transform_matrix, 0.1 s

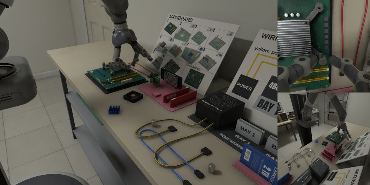R 602 129 60, 17 -1 -98, 98 -5 17, 22, tips 0 -25 175, 30 107 171, 0 20 178, -30 104 173. Camera 143 -760 434, 44 76 -47, 86 -51 -2
matrix: 0.048 0.984 0.173 0.602 0.999 -0.047 -0.008 0.129 0.001 0.173 -0.985 0.060; gripper: 0.022; thumb: 0.000 -0.025 0.175; index: 0.030 0.107 0.171; middle: 0.000 0.020 0.178; ring: -0.030 0.104 0.173

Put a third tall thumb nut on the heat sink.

matrix: 0.047 0.984 0.173 0.602 0.999 -0.047 -0.008 0.128 0.000 0.173 -0.985 0.069; gripper: 0.027; thumb: 0.000 -0.028 0.175; index: 0.030 0.115 0.166; middle: 0.000 0.025 0.178; ring: -0.030 0.116 0.164
